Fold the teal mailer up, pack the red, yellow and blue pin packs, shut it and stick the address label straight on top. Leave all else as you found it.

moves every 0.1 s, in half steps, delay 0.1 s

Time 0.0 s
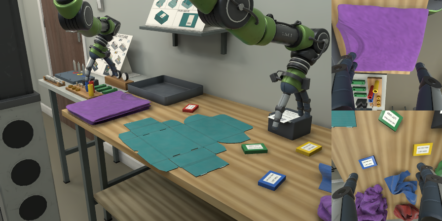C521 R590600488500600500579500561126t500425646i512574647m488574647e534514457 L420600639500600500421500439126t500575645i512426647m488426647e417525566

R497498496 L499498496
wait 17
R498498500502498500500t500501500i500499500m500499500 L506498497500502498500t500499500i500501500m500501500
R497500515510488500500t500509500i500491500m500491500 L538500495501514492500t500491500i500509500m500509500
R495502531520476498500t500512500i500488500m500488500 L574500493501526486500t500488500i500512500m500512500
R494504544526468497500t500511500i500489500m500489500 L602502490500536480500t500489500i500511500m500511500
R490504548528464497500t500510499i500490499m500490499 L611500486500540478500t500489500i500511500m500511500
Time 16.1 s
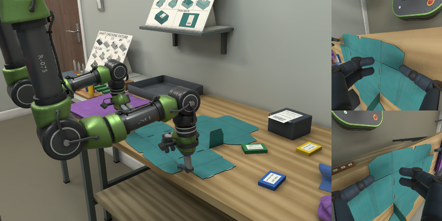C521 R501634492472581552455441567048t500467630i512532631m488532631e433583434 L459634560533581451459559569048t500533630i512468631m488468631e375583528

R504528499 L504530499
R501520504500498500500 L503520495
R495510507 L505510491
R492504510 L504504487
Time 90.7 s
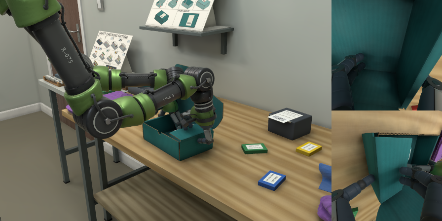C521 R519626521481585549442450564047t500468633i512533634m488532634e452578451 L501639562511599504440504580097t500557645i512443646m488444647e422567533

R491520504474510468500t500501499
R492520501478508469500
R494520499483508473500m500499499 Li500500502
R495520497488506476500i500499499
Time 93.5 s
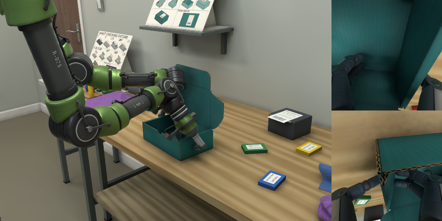C521 R518636517522592534438486577023t500482627i512524631m488520629e440581446 L501639562511599504440504580097t500557646i512442646m488444647e422566533

R503504495502498502500t500504499i500490497m500494499
R503504495502498502500t500504498m500493498 Li500507502
Rt500505498i500489496m500492497
R503502495500500502500t500505498i500489496m500492497 Lt500498500
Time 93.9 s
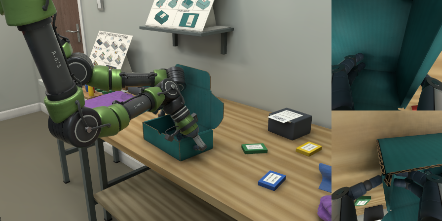C521 R518637517521591535437485576020t500484626i512523631m488519630e440581445 L501639562511599504440504580097t500557646i512442646m488444647e422566533

R503502495500500502500t500505498i500489495m500491496 Li500508502
Rt500506498i500488495
Rm500490496 Li500509502
Rt500506498i500488495 Lt500498501
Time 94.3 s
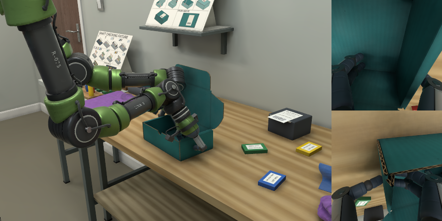C521 R519637517520591536437484576016t500486626i512521631m488518630e440581445 L501639562511599503440504580097t500557645i512442646m488444647e422567533

Rt500507497i500487494m500489495
Rt500507497i500487494m500489495 Li500510502
Rt500508496i500486493m500488494
Rm500488494 Lt500497501i500510502
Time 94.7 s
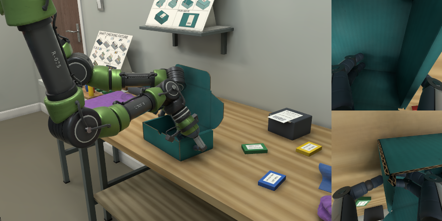C521 R519637517520591536437484576014t500487626i512519631m488517630e440581445 L501639562511599503440504580098t500558645i512442646m488444647e422567533

Rt500509496i500486493m500487494
Li500511502
Rt500509496i500486493m500487493 Lt500496502
hold
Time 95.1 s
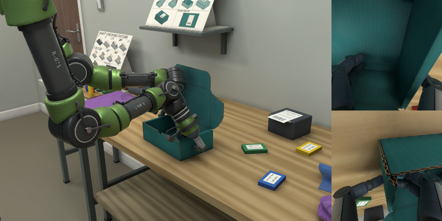C521 R519637516520591536437484576012t500488626i512518631m488516630e440581445 L501639562511599503440504580098t500558645i512443646m488444647e422567533

Rt500510495i500485492m500486492 Li500512502
hold
hold
Lt500495501
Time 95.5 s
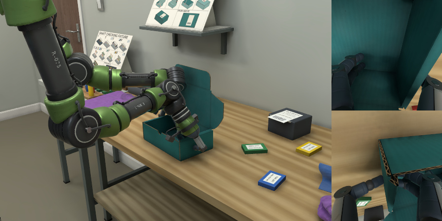C521 R519637516520591536437484576011t500488626i512517631m488515630e440581445 L501639562511599504440504580098t500558646i512443646m488444647e422566533

L490528500t500498501i500510503m500497500
L490508500i500509503
Rt500510495m500486491 L492480499t500497501i500510503m500499500
L491452497498502498500i500510502
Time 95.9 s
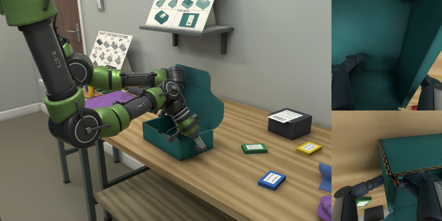C521 R519637516520591536437484576010t500488626i512516631m488515630e440581445 L500638562510599503440504580096t500557647i512445648m488442647e421567533

L497426494493502493500t500499499i500505500m500502500
L496416489486504490500t500500499i500496498m500502500
L496416489479506487500t500502499
L474422505475508484500t500493500i500504499m500509500
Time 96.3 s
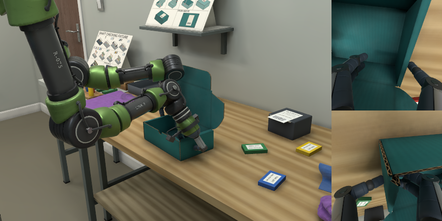C521 R519637516520591536437484576010t500488626i512516631m488514630e440581445 L500625560515599496442512580093t500556646i512448647m488444647e416570533

L451428523470508481500t500489499i500510497m500512500
L455438512467508475500t500489498i500511496m500512498
L482448481465506472500t500489492i500512489m500512492
L520462444465506472500t500487485i500511486m500512486
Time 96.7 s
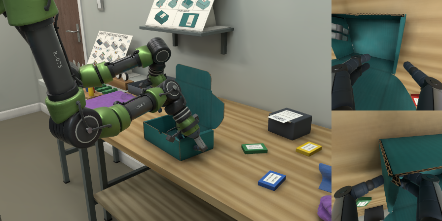C521 R519637516520591536437484576009t500489626i512516631m488514630e440581445 L495614561528593477449535578067t500543643i512460642m488458644e407574536

Rt500509496i500486491m500486491 L552474416466506471500t500490494i500503500m500505499
L574486402467506473500t500500498i500499498m500500498
L583494398469506473500t500499498i500500499m500501498
L588498399469504473500t500491496i500508495m500508495
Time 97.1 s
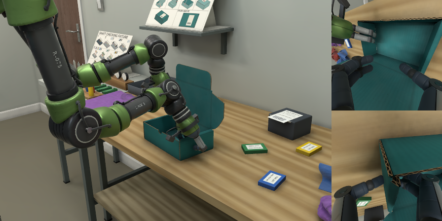C521 R519637516520591536437484576009t500488626i512516631m488514630e440581445 L506610546541581458459557571055t500536636i512465636m488464638e408574535

L588502399471504473500t500497494i500503494m500503493
L590506401469504473500t500496498i500503498m500503499
L592510402468504471500t500504498i500498498m500498498
L590514413466504469500t500499499i500501499m500501499
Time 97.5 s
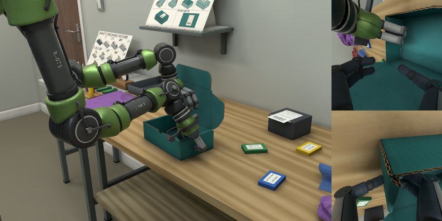C521 R519637516520591536437484576009t500488626i512516631m488514630e440581445 L520611530550567445469572562045t500531631i512469632m488469633e412572533

L584516422466504467500t500502499i500499499m500499497
L558512447473502474500
Rt500509497 L530506472m500499499
R498498500
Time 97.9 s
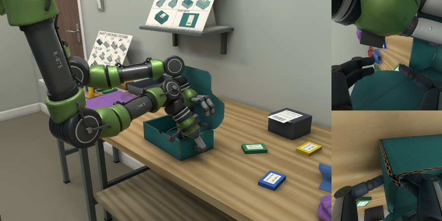C521 R519637516520591536437484576009t500488626i512516631m488514630e440581445 L534613517558547433484587547048t500533630i512469631m488468631e418569533

hold
hold
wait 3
L496498499
L495496497
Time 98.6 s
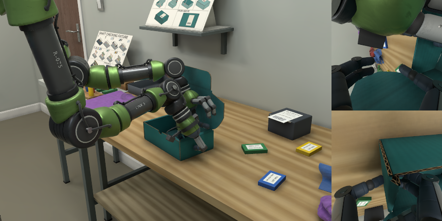C521 R519637516520591536437484576009t500488626i512516631m488514630e440581445 L534613517558546433485587547048t500533630i512468631m488468631e418569532

hold
hold
hold
Rt500508498m500486490 L498510500
L500520500
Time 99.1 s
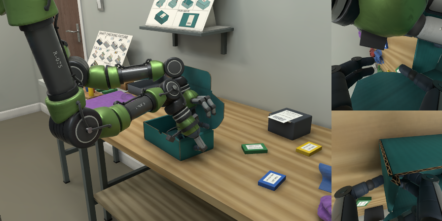C521 R519637516520591536437484576009t500488626i512516631m488514630e440581445 L534612517558546433485587547048t500533630i512468631m488468631e418569532

L500526498500502500500
L500526498
L500518498t500501500
L498514498
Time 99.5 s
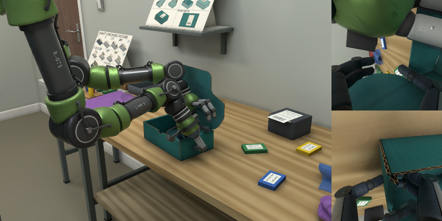C521 R519637516520591536437484576009t500488627i512515631m488514630e440581445 L534616517558546433485587547045t500530629i512468631m488468631e419569532

L498510498t500507502
Rt500509496 Lt500509503
Lt500510503
Lt500511504
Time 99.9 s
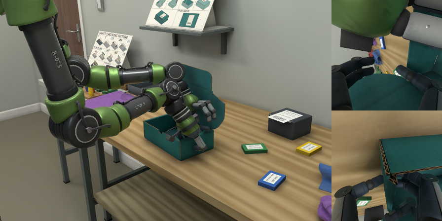C521 R519637516520591536437484576009t500488627i512515631m488513629e440581445 L534617517558547433485587548042t500527627i512468631m488468631e419568532

Rt500508497i500489493m500488492 Lt500513504
Rt500503499i500495497m500495497 L498510498t500514504
Rt500499500i500501500m500501500 L498512498t500515504
R498498500t500499500i500501500 L498514498t500515504
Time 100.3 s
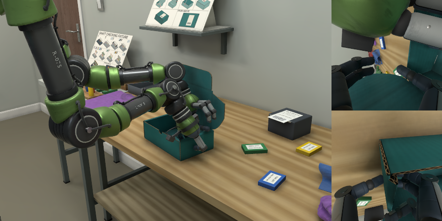C521 R519637516520591536437484576009t500488627i512515631m488513629e440581445 L534616517558547433485587548043t500528628i512468631m488468631e419568532

L498516498t500516504
Lt500517505
Rt500499502i500498499 Lt500518505
Rt500505498i500493496m500495498 Lt500519505
